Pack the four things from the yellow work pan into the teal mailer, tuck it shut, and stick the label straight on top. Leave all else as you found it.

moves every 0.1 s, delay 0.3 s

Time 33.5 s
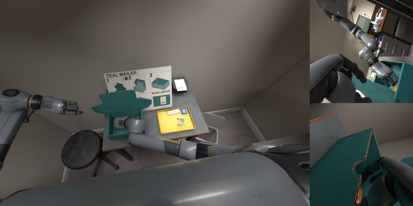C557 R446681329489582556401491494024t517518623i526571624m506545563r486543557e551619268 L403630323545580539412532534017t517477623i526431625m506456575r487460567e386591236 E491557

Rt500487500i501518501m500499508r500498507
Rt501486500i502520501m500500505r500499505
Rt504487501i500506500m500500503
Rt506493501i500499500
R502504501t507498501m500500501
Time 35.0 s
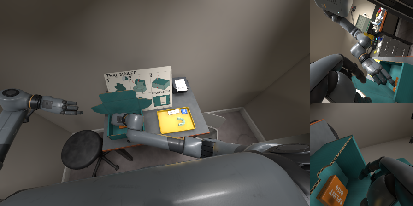C557 R448666328491583555400492495043t517506624i527586625m506544575r487540567e558618270 L403630322545580539412532534017t517477623i526431625m506456575r487460567e386591235 E491557

R559500498501528500500t500507500i500495500
R561501498502529500500t500497500i500498500
R561502499502529499500t500502500i499492499m500500499r500500499e510499455
R560503499502529499500t500502500i500498500m500501500r500499500e507497461
R559505500502529499500i500497499m500500499r500499500e504496466
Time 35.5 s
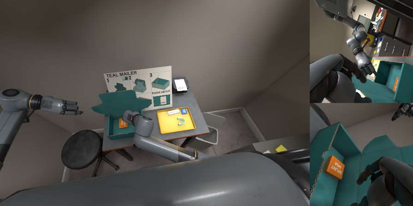C557 R475658328514582555407491537021t517520624i526572625m506544575r487540567e567621246 L403630322545580539412532534017t517477623i526431625m506456575r487460567e386591235 E491557

R558509500501529499500t500501500i500502501m500500501r500500501
R556515500501528499500t500502500i500502500
R554520500501528499500t500502500
R554522500501527499500
R553523500501526499500e500498494
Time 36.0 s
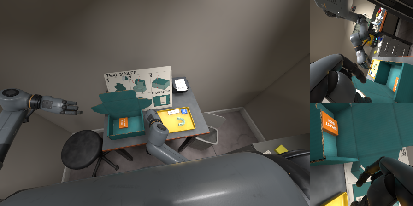C557 R507661327540582542438490578019t517521624i525568625m506544575r487540567e570619228 L403630322545580539412532534017t517477623i526431625m506456575r487460567e386591235 E491557

R550522500501526499500e505499503
R545519500501523499500e505500506
R534514500501517500500e501501504
R521509500501511500500
R509504500
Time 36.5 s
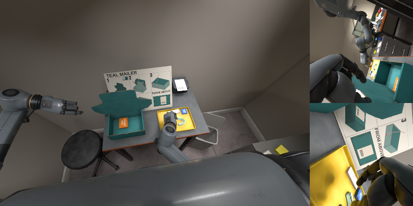C557 R533671327554581522477488597017t517523624i526569625m506544575r487540567e570618225 L403630322545580539412532534017t517477623i526431625m506456575r487460567e387591235 E491557

hold
hold
hold
R500501500
R500503500
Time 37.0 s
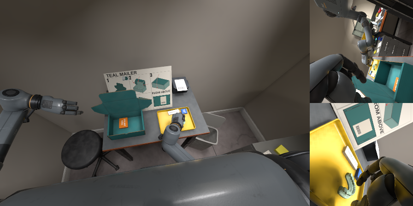C557 R543675327557581514495487599017t517523624i526569625m506544575r487540567e570618226 L403630322545580539412532534017t517477623i526431625m506456575r487460567e387591235 E491557

R500504500499499500500
R499505500
R500505500500499499500
R500505500
R500505500
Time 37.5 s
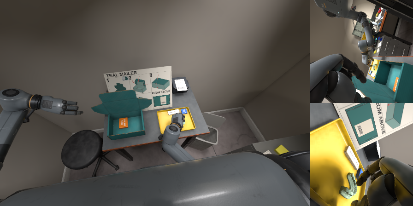C557 R543677327557581513494488599017t517523624i526569625m506544575r487540567e570618227 L403630322545580539412532534017t517477623i526431625m506456575r487460567e386591235 E491557

R500506500
R500506500
R500505500
R500505500
R500505500
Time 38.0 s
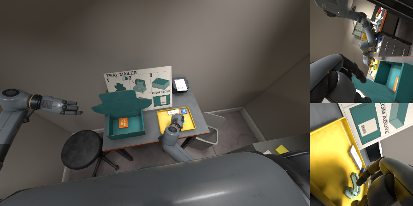C557 R543679327558580514493488599017t517523624i526569625m506544575r487540567e570619227 L403630322545580539412532534017t517477623i526431625m506456575r487460567e386591235 E491557

R500505500
R500505500
R501505500
R500505500
R500505500
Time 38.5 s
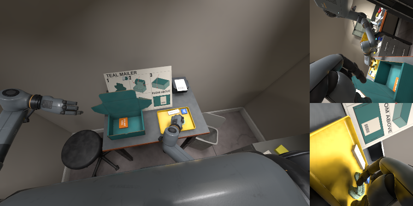C557 R543683327558580514493488599017t517523624i526569625m506544575r487540567e570619228 L403630322545580539412532534017t517477623i526431625m506456575r487460567e386591235 E491557

R500505499
R501506499
R500500500
Ri500500501
hold
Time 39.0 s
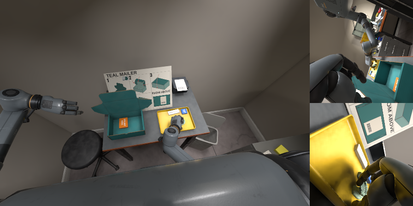C557 R543684327558580515493487599017t516523624i526569624m506544575r487540567e570619229 L403630323545580539412532534017t517477623i526431625m506456575r487460567e386591235 E491557

hold
Ri500501500
hold
Rt500506500i499494500
R500500502i499495500
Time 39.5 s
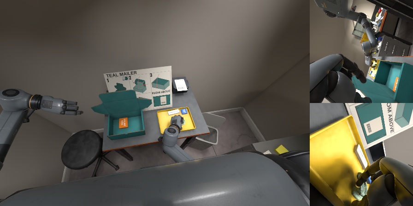C557 R543684327558581514493487599017t517523624i525569625m506544575r487540567e569619229 L403630322545580539412532534017t517477623i526431625m506456575r487460567e386591235 E491557

Ri499494500
Rt500505500i499493500
Rt500504500i499493500
Rt500505500i499492499
Rt500505500i499491499
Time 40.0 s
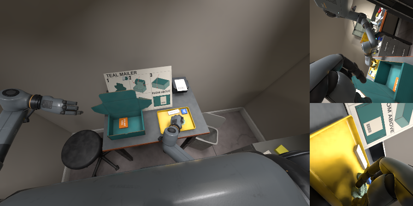C557 R543684327558580514493487599008t517529624i525564626m506544575r487540567e569619229 L403630322545580539412532534017t517477623i526431625m506456575r487460567e386591235 E491557

Rt500505500i500494500
Rt501504499i500494498m500500499r500500499
Rt501506497i499493496m500500497r500500497
R501500500
R501497500t501509498i499491497m500500497r500500497
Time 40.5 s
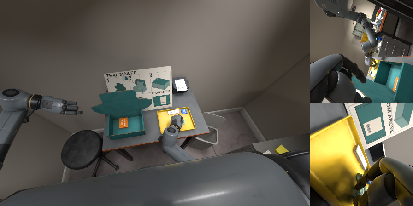C557 R543684327558580514493487599001t516533624i524557626m506544575r487540567e569619229 L403630322545580539412532534017t517477623i526431625m506456575r487460567e386591235 E491557

R500492500i499493498m500500497r500500497
R500488500m500500497r500500497
R500486500i500494498m500500497r500500497
R500486500t502506498m500500497r500500497
R500489500m500500497
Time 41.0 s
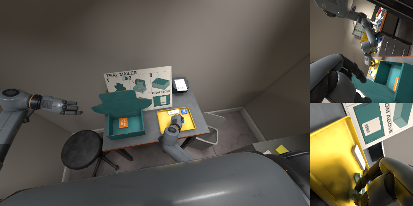C557 R543681327558581514493488599000t516536623i524554624m506544570r487540562e569619228 L403630322545580539412532534017t517477623i526431625m506456575r487460567e386591235 E491557

R500494500
Rm500500497r500501498
hold
hold
Re508500506
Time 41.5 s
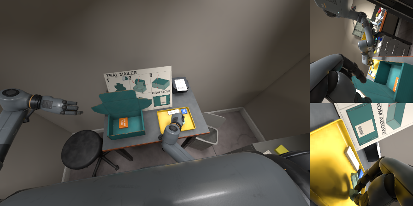C557 R543676327558581514493488599000t516536623i524554625m506544566r487541558e570619227 L403630322545580539412532534017t517477623i526431625m506456575r487460567e386591235 E491557

R500500501e522499518
Re532497529
R501499501t503507498i499493497m500501500r500501499e533494533
R501499501e530492535
Rt503508498i499491497m500501499e526490537
Rt503510497i499490496r500501500e523489538
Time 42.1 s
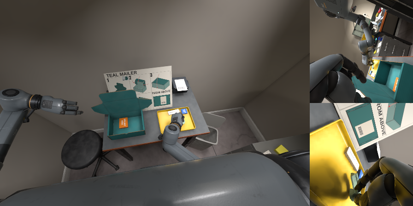C557 R543676327558580515493487599000t516536623i524554625m506544565r487541558e578618234 L403630323545580539412532534017t517477623i526431625m506456575r487460567e387591235 E491557

R500499500500500499500t503512496i499488495e520487538
Rt504514495i499486494e516486537
R495496501t504515495e507491526
R486491500499500501500t504514495e497499513
R471483498499499502500t504512496i499488495r500500499e488506507
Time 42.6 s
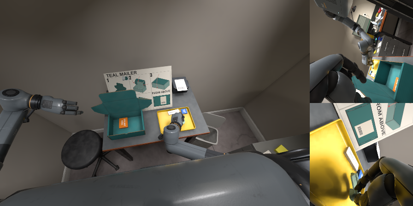C557 R543676327558580515492487599000t516537623i524553624m506545564r486543557e591612253 L403630322545580539412532534017t517477623i526431625m506456575r487460567e386591235 E491557

R458475498499497502500t504507498i500492497
R450470498499496502500t504505499i500494498
R447469498499496503500
R447468498499497503500r500500501e465509514
R447468498499497503500t502506498
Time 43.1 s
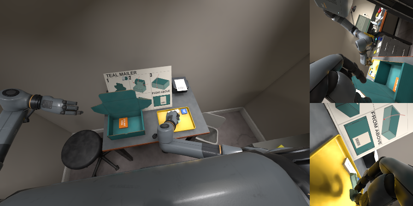C557 R531670327556582515491488599000t516537623i524554625m506545564r486543556e588612262 L403630322545580539412532534017t517477623i526431625m506456575r487460567e386591235 E491557

R446472498499496503500
R445478498499496503500
R444489497499496503500e456501515
R442499497499496503500e455497516
R443509498499496503500t502507498m500500501e455495511
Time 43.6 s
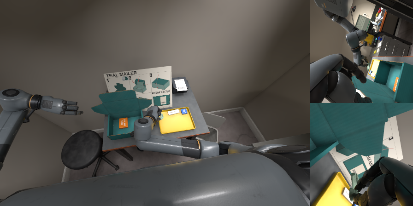C557 R503653326550585517485489598000t517536623i524554625m506545564r486543557e569617268 L403630322545580539412532534017t517477623i526431625m506456575r487460567e386591235 E491557

R445514498499497503500t502509498i499491497e455494505
R456521497499497503500t502510497i499490496m500499500e464493502
R469528498t503512496i499488495m500500499e476492507
R484537499500499502500t503513495i499487494e487491514
R495542500t504515495i499486494r500500499e494490518
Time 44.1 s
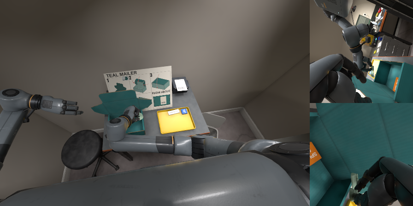C557 R473654324545587519479490597000t517536623i524554625m506545564r486543557e545616274 L403630322545580539412532534017t517477623i526431625m506456575r487460567e386591235 E491557

R502542501t504514495e495490515
R503537501e493492511
R501528500e493493508
R500520500500500501500e493494507
R500512500e495495506
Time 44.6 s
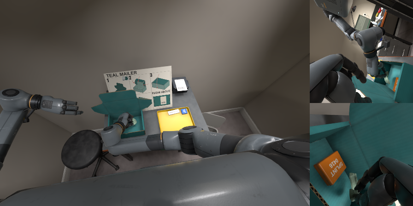C557 R463675324544588520477490597000t516537623i524553625m506545563r486543556e535610281 L403630322545580539412532534017t517477623i526431625m506456575r487460567e386591235 E491557

R501507501t504512496i499488495e498497505
Rt502505499i500495498e499498503
Rt500499500i500501500
R501501500t500499500
Rt500499500i500502500
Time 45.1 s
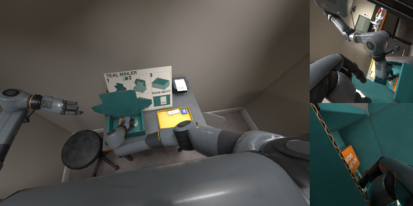C557 R463683324543588520477489597000t516537623i524553625m506545563r486543556e532607284 L403630322545580539412532534017t517477623i526431625m506456575r487460567e386591235 E491557

Rt500498500i500502500
Rt500496500i500505500m500500501r500500501
Rt501491500i501511500m500499505r500499505
Rt501493500m500500506
Rt501496500i500506500m500500506r500499505
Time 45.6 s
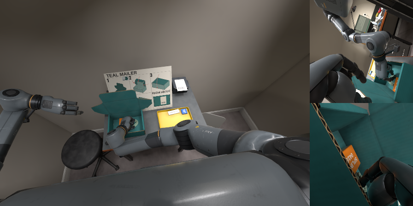C557 R464684324543588520477490597000t515534623i524556625m506545563r486543556e532608284 L403630322545580539412532534017t517477623i526431625m506456575r487460567e387591235 E491557

Ri500501500m500500506r500499505
R500497500m500499505r500499505
R500492500m500499504r500499504e502497507
R500483500e504491516
R500474500e506489520
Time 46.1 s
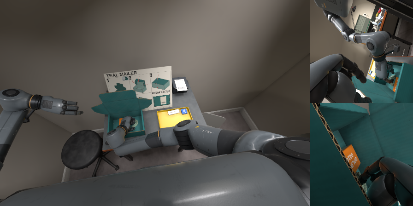C557 R464683324543588520477490597011t516527623i525565625m506544573r487541564e533608284 L403630322545580539412532534017t517477623i526431625m506456575r487460567e387591235 E491557

R500464501e509490519
R502456501t500498500i500503500e512491517
R513459504499501498500t501492500i501508500e518493516
R526469507499501496500t500490500i501510500e525494515
R541482512499502495500i501508500e534496513
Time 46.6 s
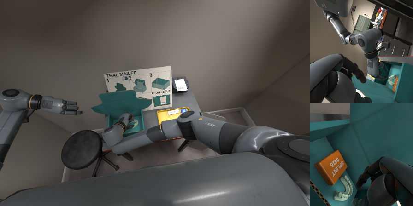C557 R464670324542588520477490597011t516527623i525565625m506544575r487540566e536604292 L403630322545580539412532534017t517477623i526431625m506456575r487460567e386591235 E491557

R553493516499503494500e541495510
R559503517498503493500e544495507
R559507517498503492500e542494505
R557512517498503492500e539494502
R555516516498502493500e535493499
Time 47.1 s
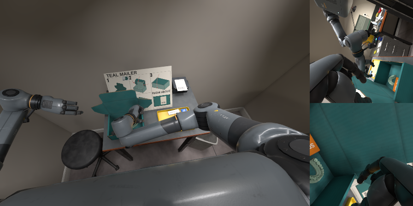C557 R487659330550585516479494598026t516517623i526576625m506544575r487540566e556600300 L403630322545580539412532534017t517477623i526431625m506456575r487460567e386591235 E491557

R554519515499502493500e533493497
R554519515499503494500e530492497
R553519515498503494500e527492497
R549518514498502494500e523493496
R538514511499502495500e517495496
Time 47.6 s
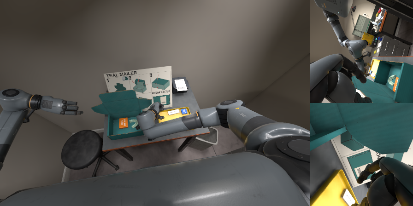C557 R514667338561579512483499598026t516517623i526576625m506544575r487540566e572597300 L403630322545580539412532534017t517477623i526431625m506456575r487460567e387591235 E491557

R526509508e511496498
R513505504500501499500
R505502501500500499500
hold
hold
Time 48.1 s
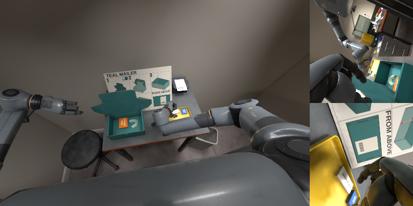C557 R534674344567574508486502599026t516517623i526576625m506544575r487540566e583593298 L403630322545580539412532534017t517477623i526431625m506456575r487460567e386591235 E491557

hold
R499501499
R498503498
R498505498
R499505498500500501500
R500505499
R501505499
